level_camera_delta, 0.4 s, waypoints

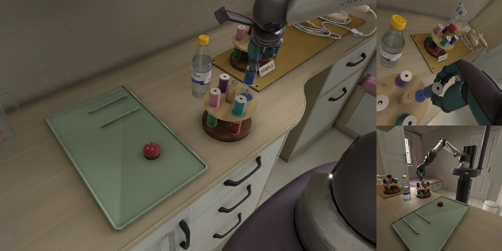R 181 417 617, 0 100 0, 30 0 96, 20, tips 15 30 124, 23 66 125, 7 64 125, -10 43 56, -22 42 50. Base. Camera 613, 1 72 69, 100 -2 0

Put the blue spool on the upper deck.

R501516500500500500486t501510497i499495499m500496498r500500500l500500500 B500500500
